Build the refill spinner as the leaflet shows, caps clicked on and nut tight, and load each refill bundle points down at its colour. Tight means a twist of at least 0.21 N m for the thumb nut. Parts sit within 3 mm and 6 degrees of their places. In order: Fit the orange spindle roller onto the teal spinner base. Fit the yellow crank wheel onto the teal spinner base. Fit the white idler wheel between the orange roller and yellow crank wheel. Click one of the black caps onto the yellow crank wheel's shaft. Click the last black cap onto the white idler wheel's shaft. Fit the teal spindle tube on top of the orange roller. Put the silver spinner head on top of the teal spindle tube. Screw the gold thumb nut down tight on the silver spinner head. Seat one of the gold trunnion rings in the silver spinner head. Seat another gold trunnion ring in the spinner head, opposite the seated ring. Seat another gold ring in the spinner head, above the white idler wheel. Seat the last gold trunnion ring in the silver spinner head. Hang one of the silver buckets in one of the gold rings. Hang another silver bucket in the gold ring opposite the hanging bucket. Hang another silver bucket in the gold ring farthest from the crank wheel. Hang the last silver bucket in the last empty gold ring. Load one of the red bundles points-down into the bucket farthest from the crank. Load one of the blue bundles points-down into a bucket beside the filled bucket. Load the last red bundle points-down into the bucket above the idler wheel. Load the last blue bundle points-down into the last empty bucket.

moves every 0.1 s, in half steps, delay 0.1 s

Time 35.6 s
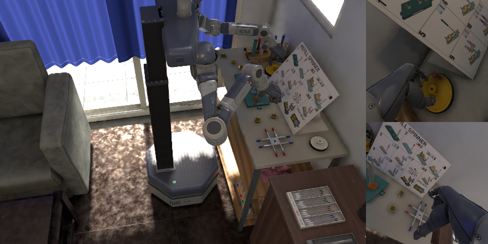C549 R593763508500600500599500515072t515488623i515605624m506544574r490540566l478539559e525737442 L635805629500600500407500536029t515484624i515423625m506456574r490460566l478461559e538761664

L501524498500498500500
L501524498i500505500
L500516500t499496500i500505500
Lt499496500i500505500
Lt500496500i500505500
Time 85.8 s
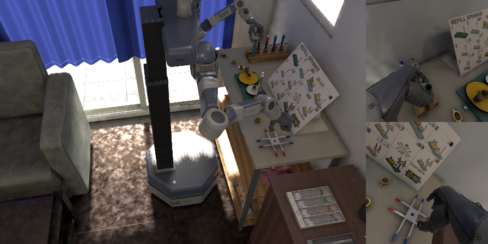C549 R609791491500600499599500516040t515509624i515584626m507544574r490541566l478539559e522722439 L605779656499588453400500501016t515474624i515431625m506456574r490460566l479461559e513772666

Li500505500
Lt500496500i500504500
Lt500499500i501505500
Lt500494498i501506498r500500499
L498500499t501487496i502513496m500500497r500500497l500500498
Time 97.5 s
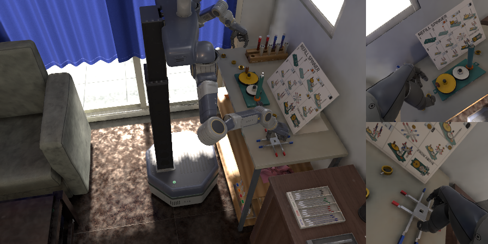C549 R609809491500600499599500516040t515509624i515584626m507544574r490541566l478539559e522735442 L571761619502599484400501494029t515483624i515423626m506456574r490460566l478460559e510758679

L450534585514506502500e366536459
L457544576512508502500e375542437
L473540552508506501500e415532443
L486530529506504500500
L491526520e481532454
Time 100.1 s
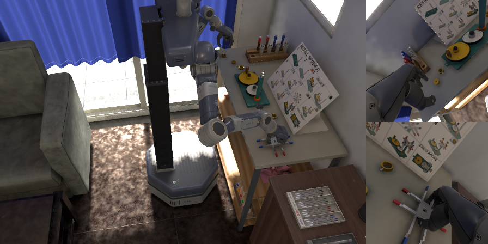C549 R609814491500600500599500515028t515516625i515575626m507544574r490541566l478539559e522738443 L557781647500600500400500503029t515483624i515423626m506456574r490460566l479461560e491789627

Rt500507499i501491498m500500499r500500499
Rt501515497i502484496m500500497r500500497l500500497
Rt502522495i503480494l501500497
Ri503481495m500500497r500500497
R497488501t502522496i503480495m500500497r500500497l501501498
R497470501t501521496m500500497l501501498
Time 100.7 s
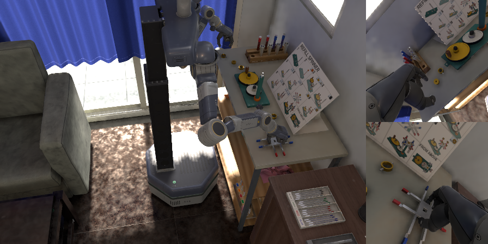C549 R609814491500600500599500515025t515518624i515572625m507544570r490540562l479539556e522738443 L557781647500600500400500503029t515483624i515423626m506456574r490460566l479461560e491789627

R499446502m500500497r500500497l500500498
R498426508m500500497l500500498e506448487
R495414523500498500500m500500497r500501497l500500498e510446489
R493412542e519454493
R492418558500498500500m500500497r500501498l500501498e532468500
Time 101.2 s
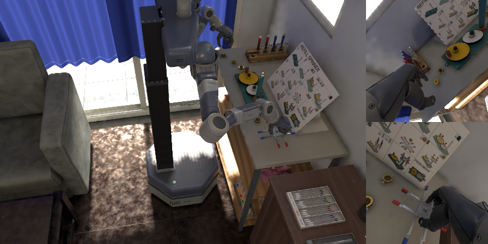C549 R609796494500600500599500515025t515518624i516572625m507544566r490541558l479540553e523729440 L557781647500600500400500503029t515483624i515423626m506456574r490460566l479461560e491789627

R489426572e545476504
R489434579e556482508
R489438580500498500500t502521496m500501499r500501499l500501499e565480513
R489438580e572474517
R489438580500498500500e581472528
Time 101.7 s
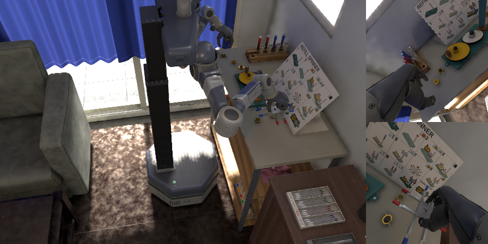C549 R606779512500600500599500517025t515518624i516572625m507544563r490542557l478541551e536722442 L557781647500600500400500503029t515483624i515423626m506456574r490460566l479461560e491789626

R488438582500496500500e584468533
R488438582500496500500e583466542
R486440584500496500500e584464552
R485446586e583462560
R482454589e584464573
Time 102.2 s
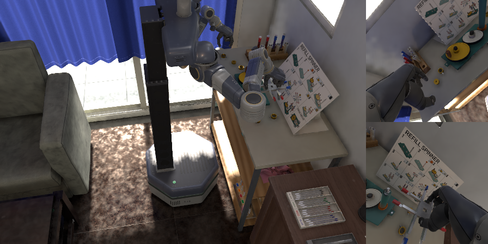C549 R603761537500600500598500520026t515518624i516572625m507545562r490542556l478542551e559712452 L557781647500600500400500503029t515483624i515423626m506456574r490460566l479461560e491789626

R478462594e582468585
R479478592500504500500e576474592
R482496582500506500500e562482594
R487514561500506500500
R493526529
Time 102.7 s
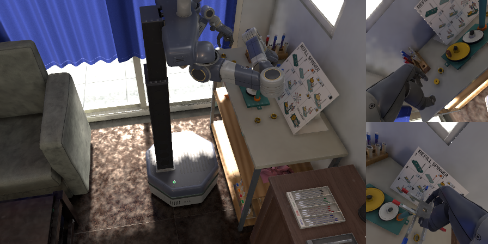C549 R598755561500600500599500517026t515518624i516572625m507545562r490542556l478542551e580704476 L557781648500600500400500503029t515483624i515423626m506456574r490460566l479461560e491789627

R496524507502502501500
R496512499
R497504497
R498500499
hold
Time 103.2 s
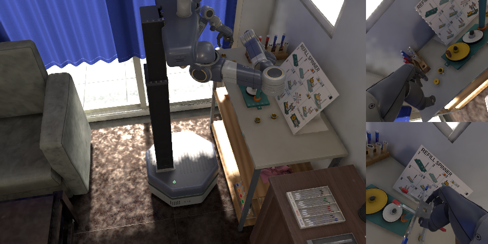C549 R598760563500600501599500515026t515518624i516572625m507545562r490542556l478542551e583707481 L557781647500600500400500503029t515483624i515423626m506456574r490460566l479461560e491789627

hold
Rt503521496r499501499
hold
hold
hold
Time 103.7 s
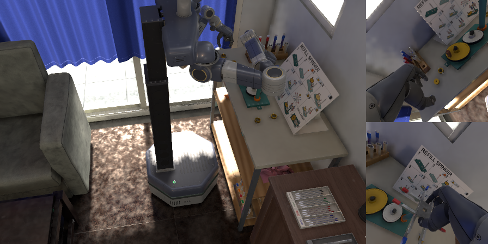C549 R598760564500600501599500515026t516518624i516572625m507545562r490543556l478542551e583707481 L557781647500600500400500503029t515483624i515423626m506456574r490460566l479461560e491789627

hold
R497498497
hold
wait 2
R498500499498500499500
R498502499496498499500
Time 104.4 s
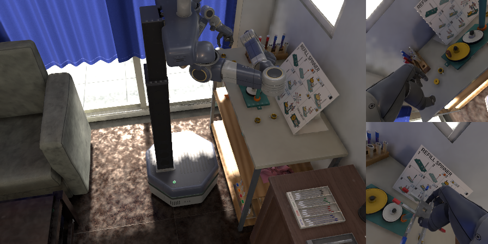C549 R598760563500600500599500515026t517518624i516572625m507545562r490543556l478542551e583707481 L557781647500600500400500503029t515483624i515423626m506456574r490460566l479461560e491789627

R498504499
R498508499
R496510499
R496508499
R498508499
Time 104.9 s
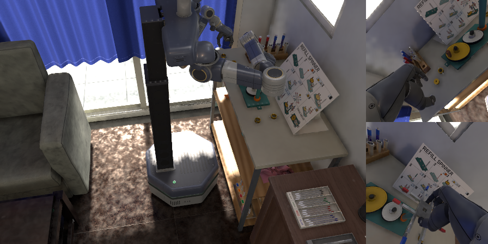C549 R598762563500600499599500516026t517518624i516572625m507545562r490543556l478542551e583708481 L557781647500600500400500503029t515483624i515423626m506456574r490460566l479461560e491789627

R498510499
R498510499
R496510499
R496508499t500521495e500498500
R498508499
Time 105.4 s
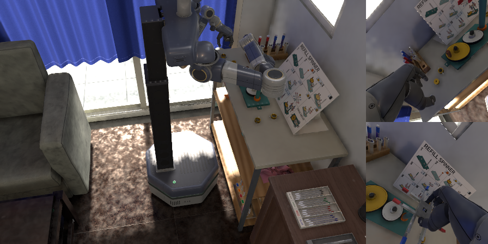C549 R597766563500600499599500516026t517518624i516572625m507545562r490543556l478542551e583709481 L557781648500600500400500503029t515483624i515423626m506456574r490460566l479461560e491789627

R498508499501496498500
R498508499500494500500
R499508497500494500500
R499506497
R499502497500498500500
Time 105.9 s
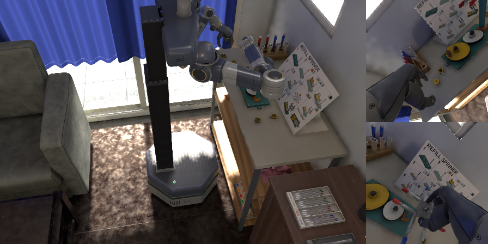C549 R598768563500600499598500520026t516518624i516572626m507545562r490543556l478542551e583710480 L557781648500600500400500503029t515483624i515423626m506456574r490460566l479461560e491789627

hold
hold
Rt500512498i501488497 L506512500e514504477
Rt500501500i500499500 L516530501e527506448
R499498497t500499500i500501500 L526546504e534504427
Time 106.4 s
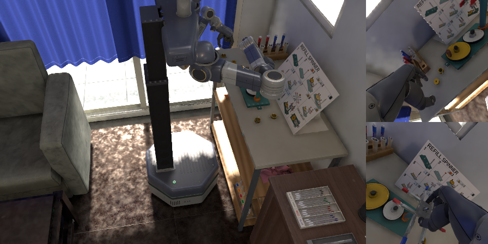C549 R598768563500600499598500521026t516518624i516573625m507545562r490543556l478542551e583710480 L558783648500600500400500503029t515483624i515423626m506456574r490460566l479461560e492790624

R498494499t500498500i500502500 L529558507500502500500e531498424
R498480499t499497500i500503500 L530572512502504501500e521494433
R499464496t499495500i500506500m500499502r500499502l500499501 L527582513502504501500e505494451
R505462470t499497500m500499506r500498504l500498504 L530570510e497498476
R513470441t499500500m500500507l501497504 L537554502500498500500
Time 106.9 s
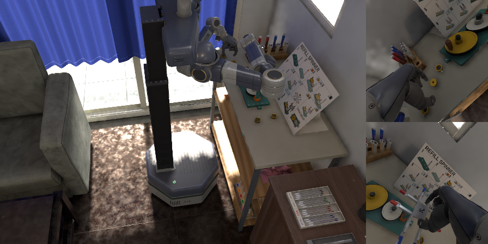C549 R598763562500600499598500521034t516513624i516578626m507544564r490542557l478541551e582708479 L567802650499600499400499505029t515483624i515423626m506456574r490460566l479461560e498790607

R518482418500502500500m500500506r500499506l501499505e440494418 L537532495503496499500
R522492406m500500506e427502413 L530512491503494499500
R524498405500502500500r500500504l500500503e419510413 L515502492
R524498405500504500500e415510424
R524498405r500500502l500500502e413510436
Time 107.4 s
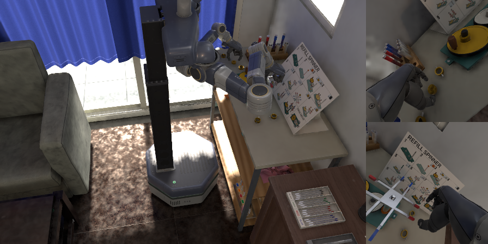C549 R604760538500600499598500519034t515513624i516580626m507544573r490541564l478539558e565708458 L574808649499600500400499502029t515483624i515423626m506456574r490460566l479461560e497790607

R524498407500502500500e413512445 L499498502
R524498405500502500500l501500501e417516457
R524498405500504500500e423518465
R522498412e435514475
R518500426e449510483
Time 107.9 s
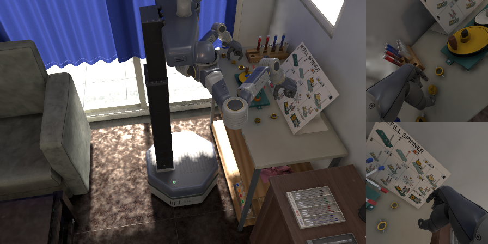C549 R612760511500600500599500516034t515513624i516580626m507544574r490541565l479539559e542711443 L574808649499600500400499502029t515483624i515423626m506456574r490460566l479461560e497790607

R512510449e466510489
R505518472
R501512490500502500500
hold
hold
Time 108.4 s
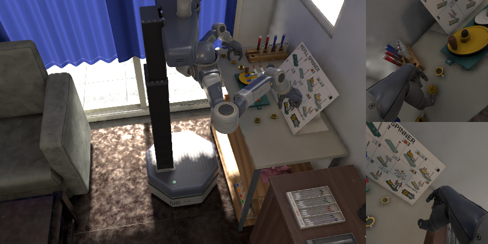C549 R615762501500600500599500515034t515513624i516580626m507544574r490541565l479539559e533714441 L574808649499600500400499502029t515483624i515423626m506456574r490460566l479461560e497790608

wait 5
R497498503 L498500499
hold
hold
hold
L499514504t500496501i500505500
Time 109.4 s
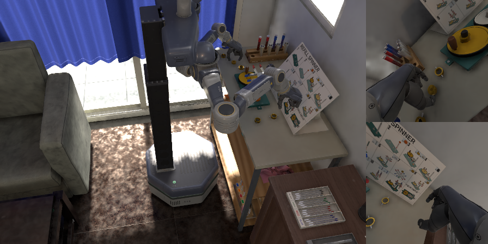C549 R614762501500600500599500515034t515513624i516580626m507544574r490541565l479539559e533714441 L574808649500600500400500502029t515483624i515423626m506456574r490460566l479461560e497790607

L501528504
L499526504t500496500i500505500
L497518501499500497500t500495500i500505500
L497510501t500495500i500505500
L497502501500500500500t500496500i500505500
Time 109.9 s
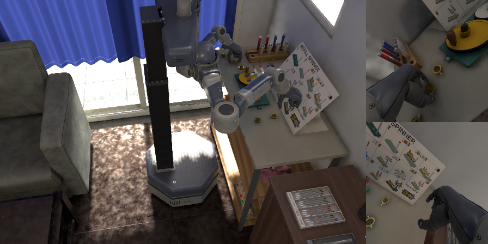C549 R614762501500600500599500515034t515513624i516580626m507544574r490541565l479539559e533714441 L575814650500600500400500502021t515478624i515428626m506456574r490460566l479461560e497789604

Lt500495500i500506500
Lt500495500i500506500
Lt500496499i500504499
Lt501489497i502511497m500500498r500500498l500499498
Lt502481494i503518494m500500497r500500497l501500497
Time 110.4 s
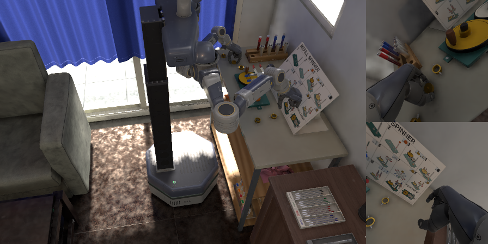C549 R614762501500600500599500515034t515513624i516580626m507544574r490541565l479539559e533714441 L575814650500600500400500502015t515475625i515433626m507456574r490460566l479461560e497789604

Lt502480493i503520493m500500497l501500497
L497496501t501479494i502521493m500500497r500500497l501500497
L498480499m500500497r500500497
L501460496m500500497r500500497l500500498
L514448475m500500497r500500497l500500498
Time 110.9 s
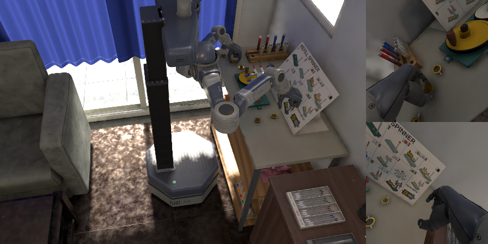C549 R614762501500600500599500515034t515513624i516580626m507544574r490541565l479539559e533714441 L575813650500600500400500502013t515473624i515434625m507456570r490460562l479461556e497789605

L530444453
L542444436t502479494m500500497r500499497l500499498
L547446427
L548450423m500500497l500499498
L548450423m500499498r499499499l500499499
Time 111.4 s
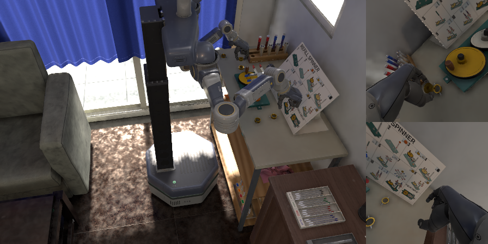C549 R614762501500600500599500515034t515513624i516580626m507544574r490541565l479539559e533714441 L584797636500600500400500502013t515473624i515434625m507456565r491460558l479460553e497790625

L548450423
L548448423
L549448421r500498499l500499499e612452551
L549448421
L547448420
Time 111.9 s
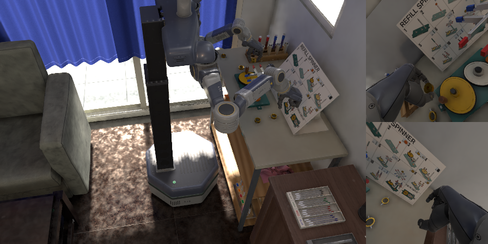C549 R614762502500600500599500515034t515513624i516580626m507544574r490541565l479539559e533714441 L598783614500600500400500502013t515473624i515434625m507455563r490458556l478459551e521780650

L545448420
L541446419
L533446416
L519446414e577444456
L505448413
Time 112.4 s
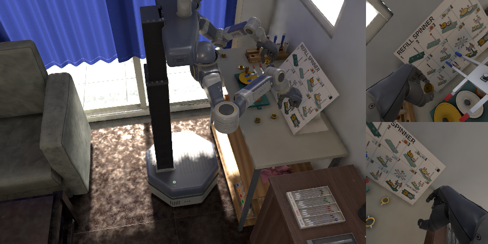C549 R614762501500600500599500515034t515513624i516580626m507544574r490541565l479539559e533714441 L610770594500600500400500502013t515473624i515434625m507455563r490457556l478458551e550765644

R497498501 L478454417
L452462421
L438468432
L438478444
L459500466
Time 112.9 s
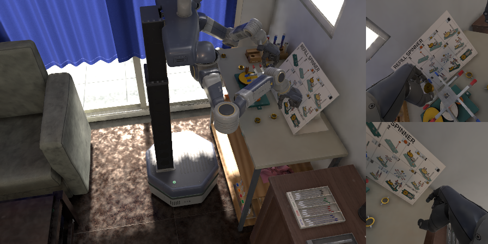C549 R614762501500600500599500515034t515513624i516580626m507544574r490541565l479539559e533714441 L603757568500600500400500502013t515473624i515434625m507455563r490457556l478458551e563755628

L480520485500502500500
L492518498
L496508501
hold
hold
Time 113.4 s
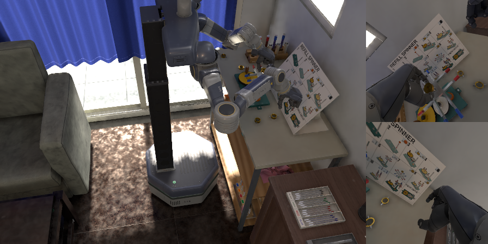C549 R615762501500600500599500515034t515513624i516580626m507544574r490541565l479539559e533714441 L597760563500600500400500502013t515473624i515434625m507455563r490457556l478458551e562757625

hold
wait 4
L497500503
L497504503
L497508503
L497508501e500502506
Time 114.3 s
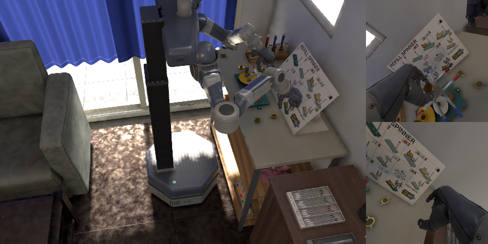C549 R615762501500600500599500515034t515513624i516580626m507544574r490541565l479539559e533714441 L597760563500600500400500503013t515473624i515434625m507455563r490457556l478458551e562757625

L497508501e500502506
L497510501e496504505
L497510501
L497510503
L497510503
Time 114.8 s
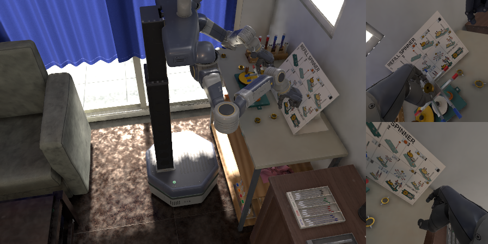C549 R615762501500600500599500515034t515513624i516580626m507544574r490541565l479539559e533714441 L597763563500600500400500503013t515473624i515434625m507455563r490457556l478458551e561759626

L497510501
L497498501
hold
L499500502
hold
